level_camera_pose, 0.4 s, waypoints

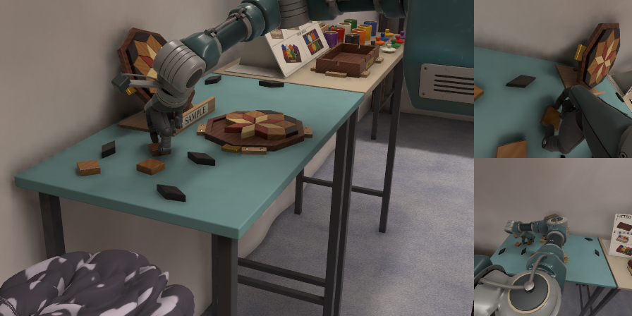R -151 473 1160, 0 100 0, -37 0 93, 19, tips 17 22 107, 17 70 108, 7 43 70, -10 40 63, -21 40 57. Base. Camera 479, 0 39 92, 100 -1 0
R462618540500600500463500593019t500500500i500500500m500500500r500500500l500500500 B500500500

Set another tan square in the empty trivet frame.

R467610544499600500459500591005t500506498i501493498m500500496r500500496l500500498
